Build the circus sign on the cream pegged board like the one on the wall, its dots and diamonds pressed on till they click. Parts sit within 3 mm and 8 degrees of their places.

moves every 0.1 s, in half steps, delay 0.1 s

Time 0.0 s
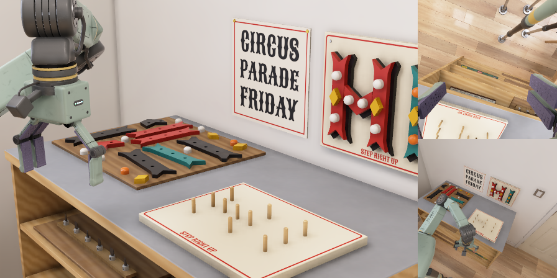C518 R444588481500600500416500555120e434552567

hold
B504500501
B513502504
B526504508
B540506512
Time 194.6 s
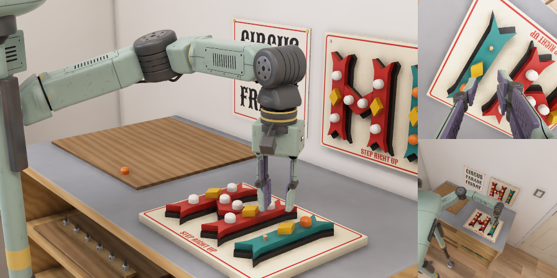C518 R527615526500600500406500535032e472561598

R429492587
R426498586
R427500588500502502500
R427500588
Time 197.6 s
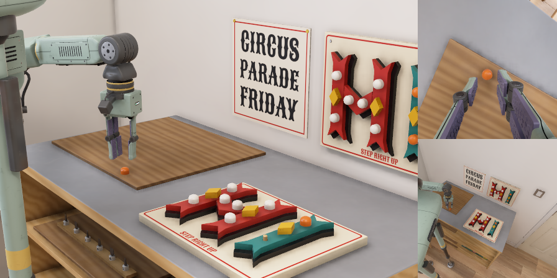C518 R448625619500600500408500539032e369574661

R500538500
R500534498
R500526498
R500512500
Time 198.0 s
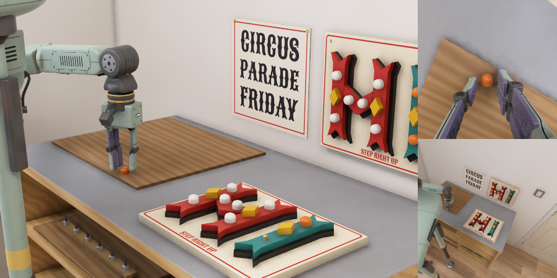C518 R448632619500600500408500539032e369578662

R500504500
hold
hold
R500500500500500500478
hold
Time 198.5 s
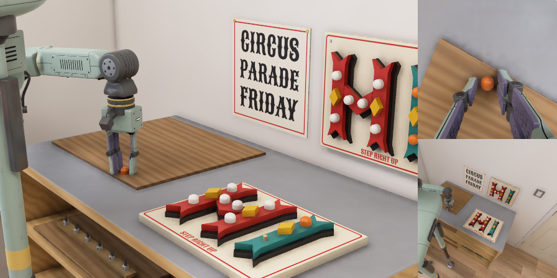C518 R448634619500600500408500539032e369579662

hold
hold
hold
hold
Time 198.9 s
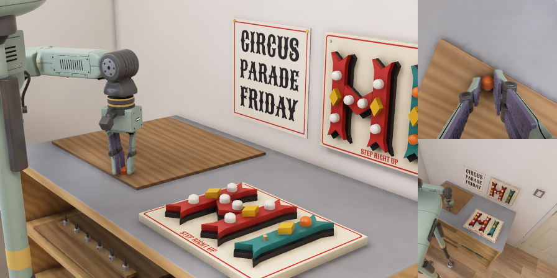C518 R448634619500600500408500539019e369579662

hold
hold
R500490502
R500472502
R505450495
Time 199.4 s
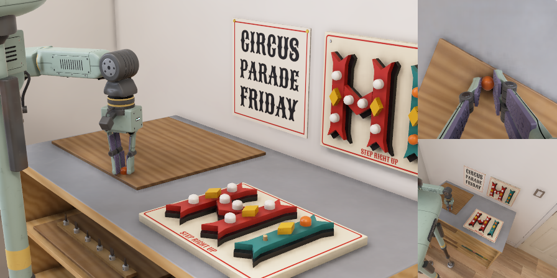C518 R448632619500600500408500539019e369577662

R511430485
R524426465
R539434441
R555454421
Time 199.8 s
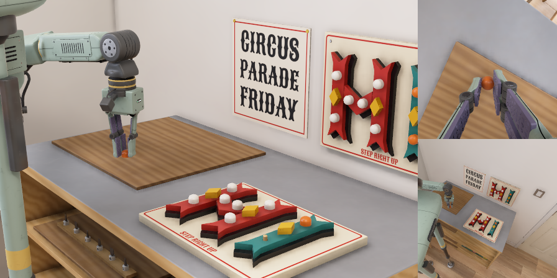C518 R451619615500600501408500539019e378568662

R565472410
R564490408
R564496408
R566500406
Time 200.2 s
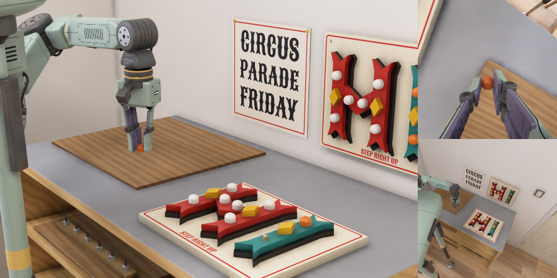C518 R463614599499600501408499539019e397560660

R566500406
R564500408e617498457
R566502408e620518452
R567504405e614512443
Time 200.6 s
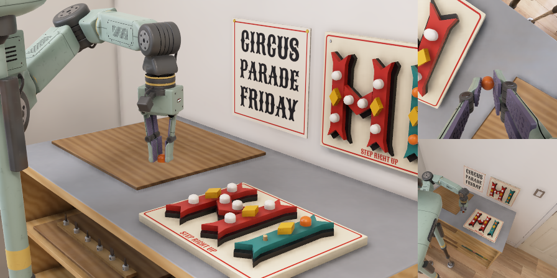C518 R477613577499600501408499539019e429557649

R566502406e601498434
R564498406
R566500408
R566502408
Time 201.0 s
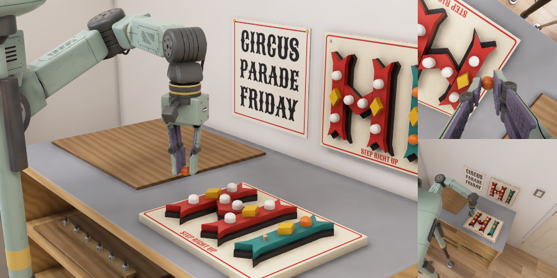C518 R491613558499600501408499539019e448556634

R567502405
R566500408
R566500408499502496500
R566502408
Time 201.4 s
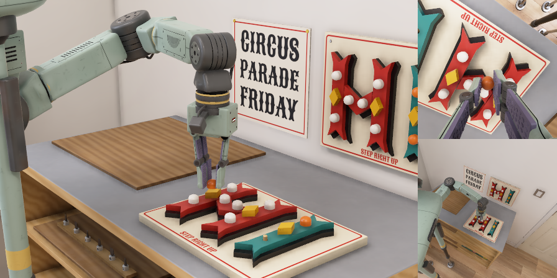C518 R504613539499600501408499539019e463556615

R566502408
R565504410
R563506413
R554512427
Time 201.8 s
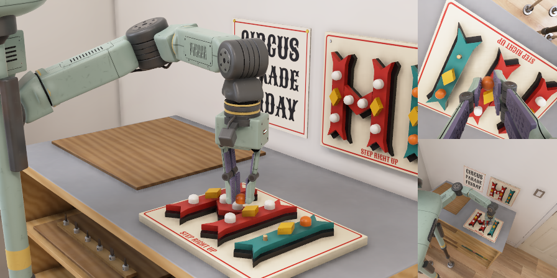C518 R517614520499600501408499539019e472559594

R537516450
R521516476
hold
R504502499
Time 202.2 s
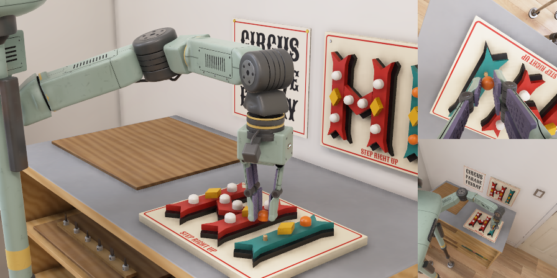C518 R524616511500600500408500539019e474561586

hold
hold
R500512502
R500522502
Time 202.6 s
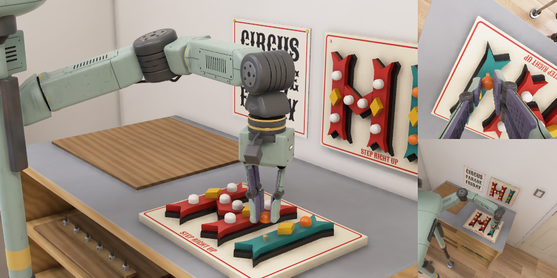C518 R524617511501600500408500539019e475561586

R500530500
R500528500
R500524500
R500520500
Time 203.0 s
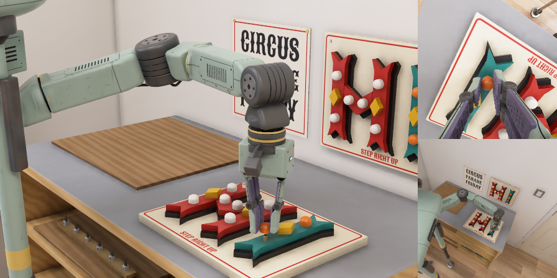C518 R524622511500600500408500539019e475563587

R500516500
R500514500
R500508500
R500504500
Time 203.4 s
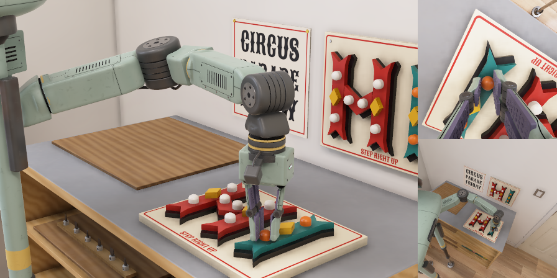C518 R524626511500600500408500539019e475565587

hold
hold
R500502500500500500511
hold
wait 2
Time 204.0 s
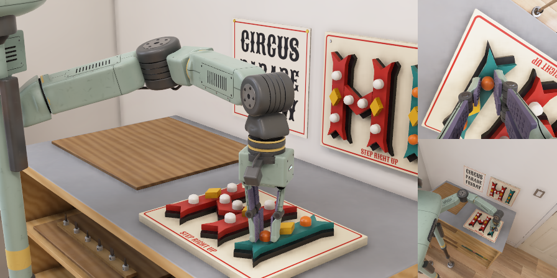C518 R524626511500600500408500539023e476565587

hold
hold
R500494500
R500484500
R500476500
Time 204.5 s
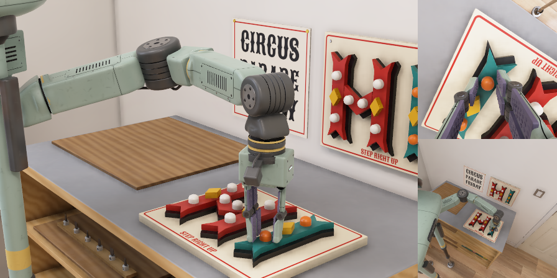C518 R524625511501600500408500539030e475565587

R500474500
R500480500
hold
hold
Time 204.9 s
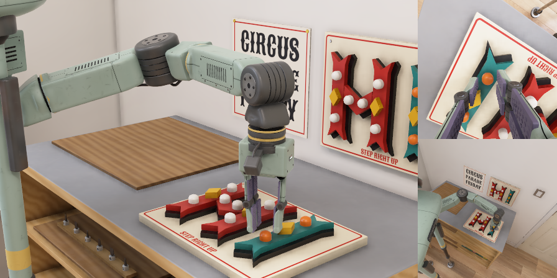C518 R524621511501600500408500539030e475563587

hold
R500500500500500500470
hold
hold
hold
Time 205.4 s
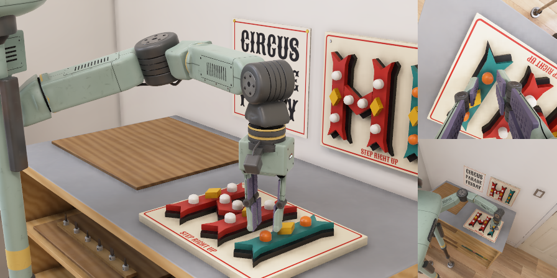C518 R524621511501600500408500539027e475563587

hold
hold
hold
hold
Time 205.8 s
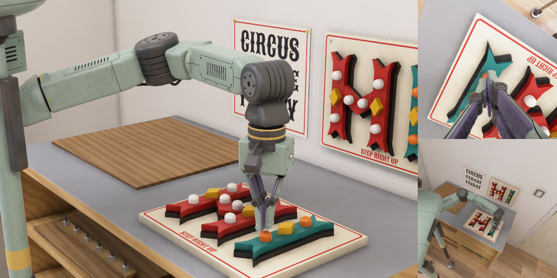C518 R524621511501600500408500539000e475563587

R498504500
R495512503
R493518504
R495522503
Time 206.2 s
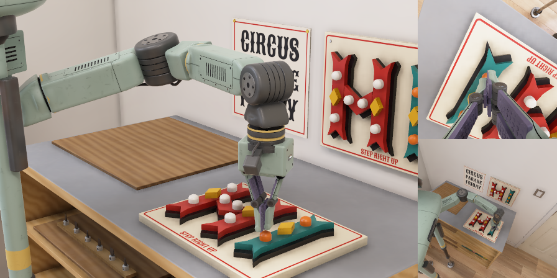C518 R523622511501600500408500539000e475564588

R498522500
R500528500500500502500
R500532500
hold
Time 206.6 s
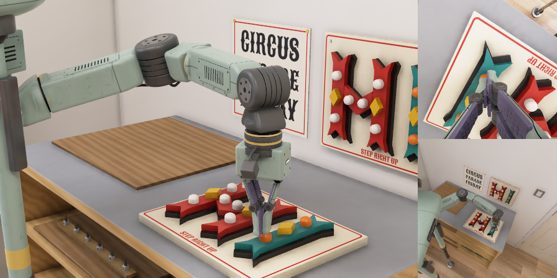C518 R523623511501600500408501539000e475564588

hold
R500508502
R503488503
R518478516
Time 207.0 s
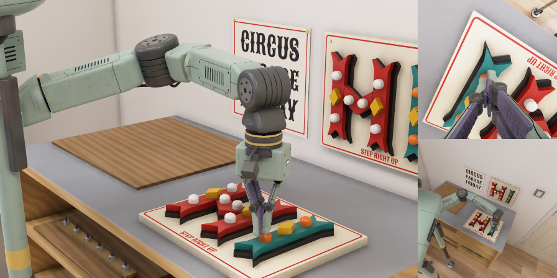C518 R523623511501600500408500539000e475564588

R536476528
R548492536
R547512534
R530526523
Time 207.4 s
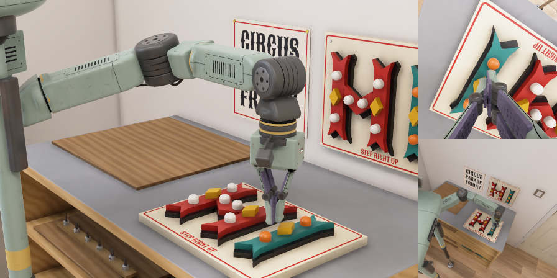C518 R531621518500600500408500539000e475565588

R511530510
R500530502
R500530500
R502530500
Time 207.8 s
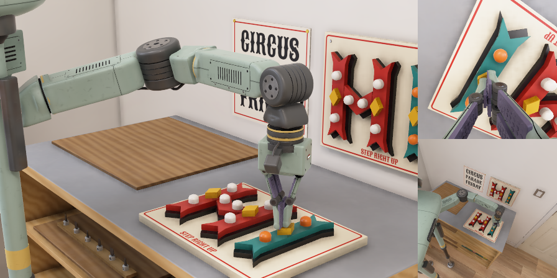C518 R533624519501600500408501539000e475566589

hold
hold
R500508500
R504488501
R517476512
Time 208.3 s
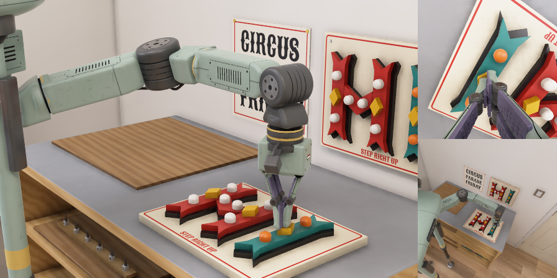C518 R533624519500600500408500539000e475566588

R533472527
R546488536
R550508535
R532522523
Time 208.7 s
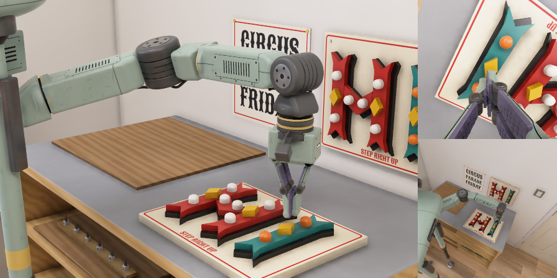C518 R539620523500600500408500539000e475565587

R513530509
R500530502
R500530500
R500530500
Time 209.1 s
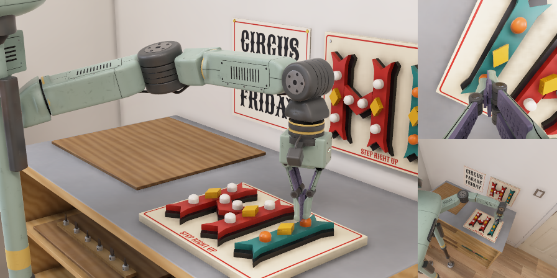C518 R543623526501600500408501539000e476568587

hold
hold
R500510500
R499492502
R489480515
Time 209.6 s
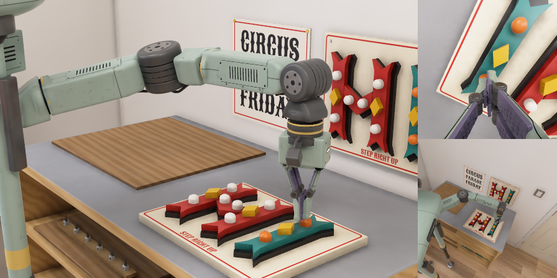C518 R543623526501600500408500539000e476568587

R477472532
R464480546
R459494553
R458500556
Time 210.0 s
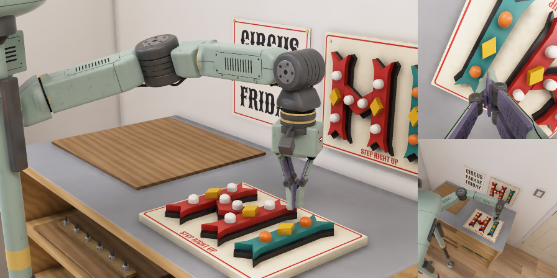C518 R538619533500600500408500539000e473564599

R458502556
R463508550
R469518543
R481526525
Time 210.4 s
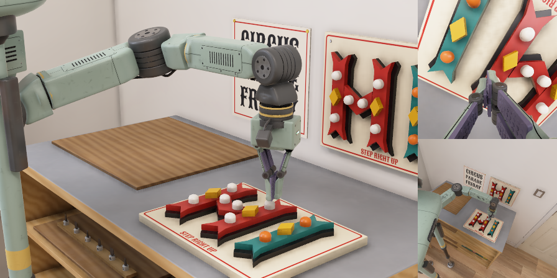C518 R530620544501600500408501539000e467563611

R492528508
R500526500
R500530500
R500532500
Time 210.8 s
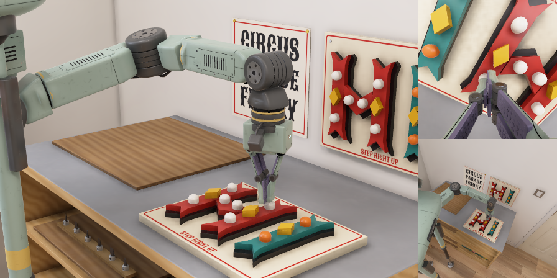C518 R528623546501600500408501539000e467564613

hold
hold
R500508498
R497488497
R482478484
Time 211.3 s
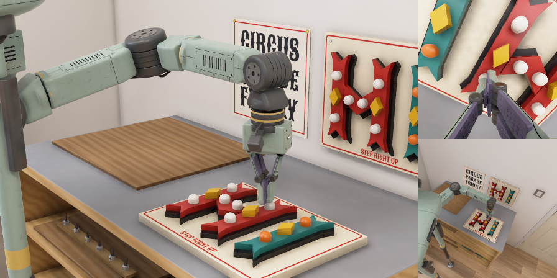C518 R528623546501600500408501539000e467564613

R462476470
R452492462
R455510466
R472524478
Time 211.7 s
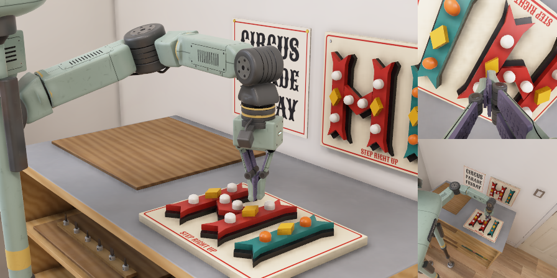C518 R520620540500600500408500539000e466562613

R487530491
R500532500
R502530501
R502530501
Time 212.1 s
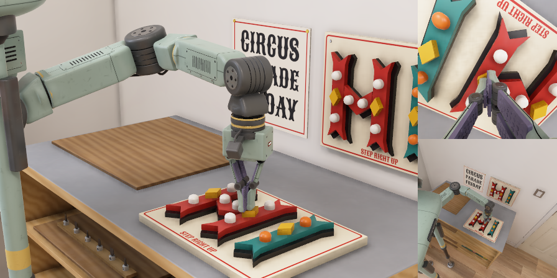C518 R518624538501600500408501539000e467563613

hold
hold
R500508502
R498488500
R485476487e493478498
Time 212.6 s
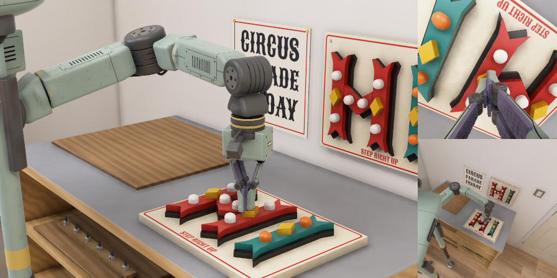C518 R518624538500600500408500539000e467563613

R467472473
R452488464
R455508466
R470522477
